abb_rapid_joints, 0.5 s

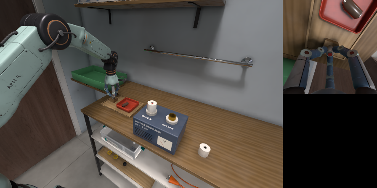R joints 4 37 73 1 59 -160, 580 -46 53, -1 0 -100, -91 42 1, 16, tips 0 -16 146, 14 8 147, -14 8 147. Torso joints 144. Base. Camera -73 -426 486, 83 23 -50, 28 -96 2
MoveAbsJ [4.5,36.7,72.9,1.2,59.3,-160.3], vmax, fine, tool0;
g_MoveTo 16.4;
Set_thumb [0.0,-16.3,146.4];
Set_index [14.1,8.2,146.6];
Set_middle [-13.8,8.0,146.6];
Set_torso [143.7];
Set_base [0.0,0.0,0.0];

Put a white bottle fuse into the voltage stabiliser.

MoveAbsJ [5.5,31.4,70.1,1.3,67.4,-160.0], vmax, fine, tool0;
g_MoveTo 0.6;
Set_thumb [0.0,-6.0,141.6];
Set_index [0.6,0.5,138.7];
Set_middle [-0.6,0.3,138.7];
